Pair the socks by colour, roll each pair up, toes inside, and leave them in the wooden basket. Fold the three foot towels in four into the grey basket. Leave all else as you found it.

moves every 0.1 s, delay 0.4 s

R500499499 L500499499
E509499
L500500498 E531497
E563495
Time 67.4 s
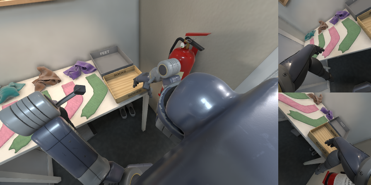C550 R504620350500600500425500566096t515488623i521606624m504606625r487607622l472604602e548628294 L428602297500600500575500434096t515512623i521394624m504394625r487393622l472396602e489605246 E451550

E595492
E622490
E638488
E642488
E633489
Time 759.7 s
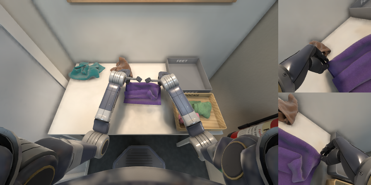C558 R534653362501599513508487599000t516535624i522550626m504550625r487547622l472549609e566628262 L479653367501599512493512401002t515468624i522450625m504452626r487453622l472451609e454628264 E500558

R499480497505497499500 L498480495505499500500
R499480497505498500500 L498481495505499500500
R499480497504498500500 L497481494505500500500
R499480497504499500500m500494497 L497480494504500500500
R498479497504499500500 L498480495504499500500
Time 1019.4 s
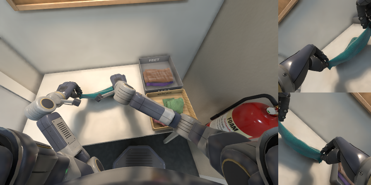C558 R467632341489596526465472589000t516537625i523552626m504551626r487547622l472549609e551622280 L416632330499596528503528404000t515463625i522448626m504450626r487453622l472451609e453631237 E500558

R498473513506499502500 L498473510507498501500
R498472513506499503500 L498473510507498501500e475497506
R498471513507499503500 L497471510507498501500e472496507
R497470513507499503500 L497470511507499501500e473495510
R497469513506499503500t501519493 L498469511507499500500
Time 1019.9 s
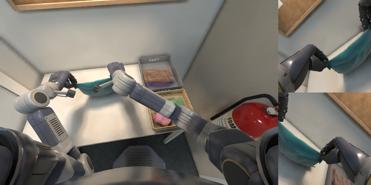C558 R464617349485592536465460585000t516537625i523553626m504551626r487547622l472549609e550617287 L414617337498592540506540408000t515463625i521447626m504450627r487453622l472451609e441631240 E500558

R498469514506499503500i497487495 L498469512507498500500
R497469514507499503500 L498469512507498501500
R497470514507498503500e499486513 L497470512507499501500
R497471515507498503500 L497470513507499501500
R497473516506499503500 L497472514508498501500
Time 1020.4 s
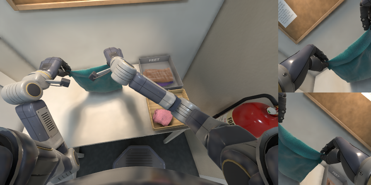C558 R463602357480587546466450580000t516537625i523553626m504551627r487547622l472549609e548611294 L412603343496587550508550414000t515463625i521447626m504450627r487453622l472451609e427629245 E500558

R496474516506499504500 L496475514508498501500
R496478517507499503500 L496479514507498501500
R497482518507499503500 L496481515507499501500
R496485518507499503500 L496485516507499501500
R496489519506499503500 L496489517507498501500
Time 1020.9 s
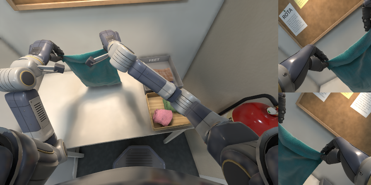C558 R460585367473579556467438571000t516538625i522553627m504552627r487547622l472549609e547604300 L409585352492578562509562422000t515462625i521447626m504450627r487453622l472451609e416624253 E500558

R495493520506499503500 L495493518507498501500
R494496522505499503500 L495496520506499501500
R493497524505499503500 L493497521505499501500e495495507
R492496525505498503500 L492497523505499501500
R491497526505499502500 L491497524505499501500
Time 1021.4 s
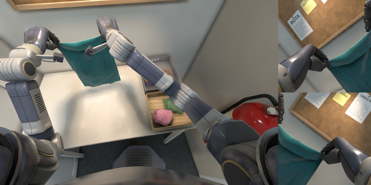C558 R456576378468570564469429563000t516538624i522554627m504552627r487547622l472549609e545600303 L406577362489570571510571431000t515462625i521447626m504449627r487453622l472451609e412621259 E500558

R491498527505499502500e489486506 L492497526505499501500
R491499526504499503500 L492498525505499501500
R492498525504499503500 L492499523505499501500
R494498519 L493499518504499500500
R496499513502500501500 L496498513503499500500
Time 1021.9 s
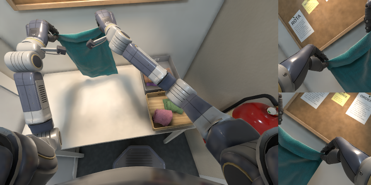C558 R451575393464563569471422555000t516538624i522554627m504552627r487547622l472549609e541595306 L401575375487563576510578438000t515462625i521446626m504449627r487453622l472451609e410618263 E500558

R499498506502500501500 L499498506
hold
hold
R502499499 L501499498
hold
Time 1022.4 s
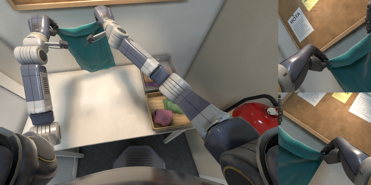C558 R447575405461558572473418551000t516538624i522554627m504552627r487547622l472549609e534589307 L397575386485558580511581443000t515462625i521446626m504449627r487453622l472451609e410615269 E500558

hold
hold
hold
R503498497
hold
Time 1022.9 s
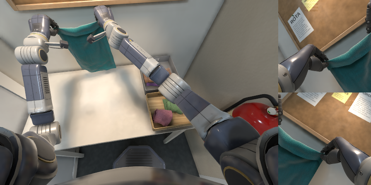C558 R447575405461557572473418551000t516538624i522554627m504552627r487547622l472549609e533589307 L397575387485558580511582443000t515462625i521446626m504449627r487453622l472451609e410615269 E500558

hold
hold
hold
hold
hold
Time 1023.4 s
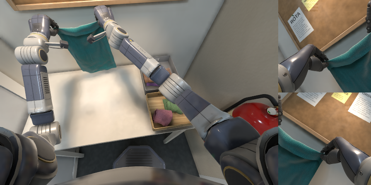C558 R447575405461557572473418551000t516538624i522554627m504552627r487547622l472549609e533589307 L397575387485558580511582443000t515462625i521446626m504449627r487453622l472451609e410615269 E500558

hold
hold
hold
hold
hold
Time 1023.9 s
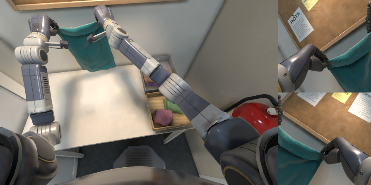C558 R447575405461557572473418551000t516538624i522554627m504552627r487547622l472549609e533589307 L397575387485558580511582443000t515462625i521446626m504449627r487453622l472451609e410615269 E500558

hold
hold
hold
hold
hold
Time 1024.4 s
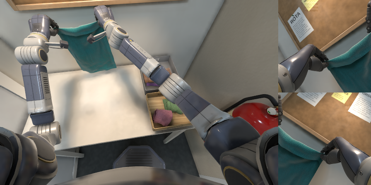C558 R447575405461557572473418551000t516538624i522554627m504552627r487547622l472549609e533589307 L397575387485558580511582443000t515462625i521446626m504449627r487453622l472451609e410615269 E500558

hold
hold
hold
hold
hold
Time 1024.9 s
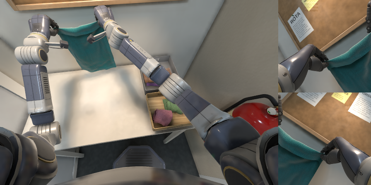C558 R447575405461557572473418551000t516538624i522554627m504552627r487547622l472549609e533589307 L397575387485558580511582443000t515462625i521446626m504449627r487453622l472451609e410615269 E500558

hold
hold
hold
hold
hold
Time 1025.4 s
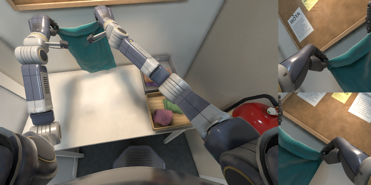C558 R447575405461557572473418551000t516538624i522554627m504552627r487547622l472549609e533589307 L397575387485558580511582443000t515462625i521446626m504449627r487453622l472451609e410615269 E500558

hold
hold
hold
hold
hold
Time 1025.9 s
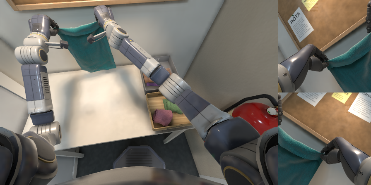C558 R447575405461557572473418551000t516538624i522554627m504552627r487547622l472549609e533589307 L397575387485558580511582443000t515462625i521446626m504449627r487453622l472451609e410615269 E500558

hold
hold
hold
hold
hold
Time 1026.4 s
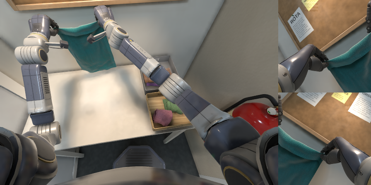C558 R447575405461557572473418551000t516538624i522554627m504552627r487547622l472549609e533589307 L397575387485558580511582443000t515462625i521446626m504449627r487453622l472451609e410615269 E500558

hold
hold
hold
hold
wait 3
R502503498 L501503498
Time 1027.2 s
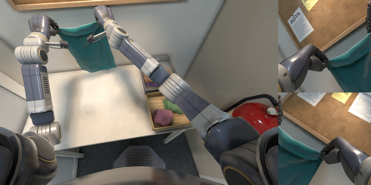C558 R447575405461557572473418551000t516538624i522554627m504552627r487547622l472549609e533589307 L397575387485558580511582443000t515462625i521446626m504449627r487453622l472451609e410615269 E500558

R502508498 L502508498
R502512497499500499500 L502512497499500500500
R502514495 L502514496
R503513492498500500500 L504513493498500500500
R505512489498500499500 L505511490498500500500
R507509486498500499500 L506510485498500500500
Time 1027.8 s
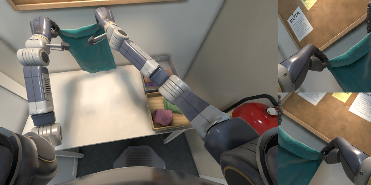C558 R447578404461558572473418551000t516538624i522554627m504552627r487547622l472549609e533591306 L397578386485558580511581443000t515462625i521446626m504449627r487453622l472451609e410616268 E500558

R508509482498500499500 L507508481497500500500
R507508480498500499500 L508508480497500499500
R508509481498500499500 L508509481497500499500
R507510482497500499500e512508497 L508510483497500500500
R507510483497500498500e511507497 L507510484497500500500
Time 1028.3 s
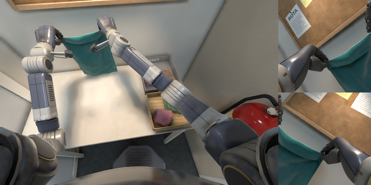C558 R449585399462561570472421554000t516538624i522554627m504552627r487547622l472549609e536596304 L399585381485561578511579440000t515462625i521446626m504449627r487453622l472451609e414620263 E500558

R507510484497500498500e509508495 L506510484497500499500
R507511484497500499500 L507510484497500499500
R506511484498499499500 L507511484497500500500
R506511484498500498500 L507511484497500500500
R506511484497500498500 L506511484497500499500
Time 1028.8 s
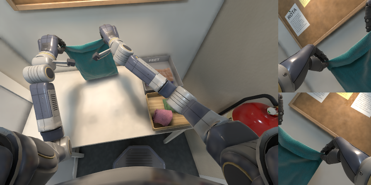C558 R452590390464565567469424557000t516538624i522554627m504552627r487547622l472549609e542602301 L403591372486565574512576436000t515462625i521446626m504449627r487453622l472451609e419625256 E500558

R506511484497500499500 L506511484497500499500
R506512485497500499500 L506512484497500500500
R506512485497500499500 L506512485497500500500
R506511485497500498500 L507511485497501499500
R507512485497500498500 L507511485497500499500
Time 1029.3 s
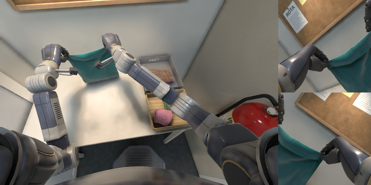C558 R455597381466570563467428561000t516538624i522554627m504552627r487547622l472549609e546608297 L406597363487570571513572432000t515462625i521447626m504449627r487453622l472451609e426628250 E500558

R507512485497500499500 L506512485497500500500
R506512485497500499500 L506513485496500500500
R505512485498500498500 L506512485496500499500
R506513485498500498500 L506512485497500499500
R506513485497500498500e507506493 L506512485497500500500
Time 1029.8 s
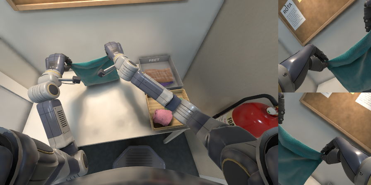C558 R459605374468574559465433565000t516538625i522554627m504552627r487547622l472549609e549613292 L409605356488574566514568428000t515462625i521447626m504449627r487453622l472451609e436631244 E500558

R506512485497500499500 L506513485496500500500
R506512486497500499500 L506513486496500499500
R506513486497500498500 L505512486497500499500
R505513485497500498500 L505512485497500500500
R505513485497500498500 L506513485497500500500
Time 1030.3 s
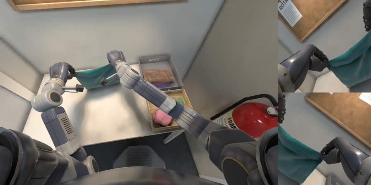C558 R461611367470577556463437568000t516538625i522554627m504551626r487547622l472549609e552617287 L412611348488577562514563424000t515462625i521447626m504449627r487453622l472451609e447632239 E500558

R505513486497500499500 L506513485497500499500e524495495
R506513486497500499500 L506513486497500499500
R506513485497500498500 L506513486497500499500
R505513485497500498500 L506513485496500500500
R505513486497500499500 L505513485496500500500
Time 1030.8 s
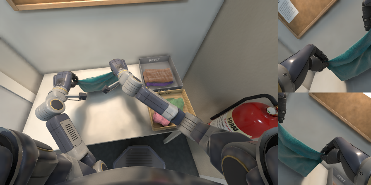C558 R464619358472582551461442572000t516538625i522553627m504551626r487547622l472549609e554621281 L415620340489582557515558420000t515462625i521447626m504449627r487453622l472451609e459630234 E500558

R505513486497500499500 L505513486497500499500
R505513486497500498500 L506513486497500499500
R505513486497500498500t501519493 L506513486497500499500
R506513485497500498500 L506513485496501499500
R506513485497500498500 L505513485496500500500
